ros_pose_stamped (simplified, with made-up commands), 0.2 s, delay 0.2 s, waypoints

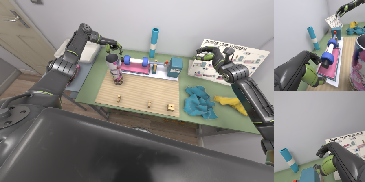R 616 -209 991, 44 71 -55, 89 -41 19, 29, tips 15 25 125, 24 68 126, 6 69 125, -10 41 66, -21 39 59. L 592 293 895, -18 -34 -92, -70 70 -12, 48, tips 15 -16 125, 24 -78 126, 6 -79 125, -10 -39 70, -22 -39 59. Base. Head 14 62. Camera 86 16 1399, 46 12 -88, 25 -97 0
right_pose: {position: {x: 0.6159, y: -0.2093, z: 0.9915}, orientation: {x: -0.716, y: -0.514, z: -0.437, w: 0.179}}
right_gripper: {position: 0.0289}
right_thumb: {thumb_x: 0.0148, thumb_y: 0.0248, thumb_z: 0.1248}
right_index: {index_x: 0.0239, index_y: 0.0685, index_z: 0.1256}
right_middle: {middle_x: 0.0061, middle_y: 0.0689, middle_z: 0.1252}
right_ring: {ring_x: -0.0100, ring_y: 0.0407, ring_z: 0.0662}
right_little: {little_x: -0.0212, little_y: 0.0393, little_z: 0.0594}
left_pose: {position: {x: 0.5916, y: 0.2930, z: 0.8945}, orientation: {x: 0.367, y: -0.910, z: 0.126, w: 0.148}}
left_gripper: {position: 0.0480}
left_thumb: {thumb_x: 0.0151, thumb_y: -0.0155, thumb_z: 0.1246}
left_index: {index_x: 0.0237, index_y: -0.0783, index_z: 0.1255}
left_middle: {middle_x: 0.0059, middle_y: -0.0788, middle_z: 0.1250}
left_ring: {ring_x: -0.0097, ring_y: -0.0391, ring_z: 0.0697}
left_little: {little_x: -0.0216, little_y: -0.0388, little_z: 0.0592}
base: {forward: 0.0000, left: 0.0000, turn_left: 0.000}
head: {pan: 0.248, tilt: 1.078}

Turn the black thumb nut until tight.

right_pose: {position: {x: 0.6159, y: -0.2093, z: 0.9913}, orientation: {x: -0.715, y: -0.516, z: -0.437, w: 0.178}}
right_gripper: {position: 0.0295}
right_thumb: {thumb_x: 0.0156, thumb_y: 0.0246, thumb_z: 0.1239}
right_middle: {middle_x: 0.0061, middle_y: 0.0693, middle_z: 0.1248}
right_little: {little_x: -0.0209, little_y: 0.0393, little_z: 0.0596}
left_pose: {position: {x: 0.5907, y: 0.2928, z: 0.8895}, orientation: {x: 0.470, y: -0.837, z: 0.159, w: 0.232}}
left_gripper: {position: 0.0478}
left_thumb: {thumb_x: 0.0150, thumb_y: -0.0157, thumb_z: 0.1247}
left_index: {index_x: 0.0237, index_y: -0.0790, index_z: 0.1256}
left_middle: {middle_x: 0.0061, middle_y: -0.0792, middle_z: 0.1252}
left_ring: {ring_x: -0.0097, ring_y: -0.0403, ring_z: 0.0658}
left_little: {little_x: -0.0215, little_y: -0.0388, little_z: 0.0592}
base: {forward: -0.0003, left: 0.0002, turn_left: 0.000}
head: {pan: 0.240, tilt: 1.059}
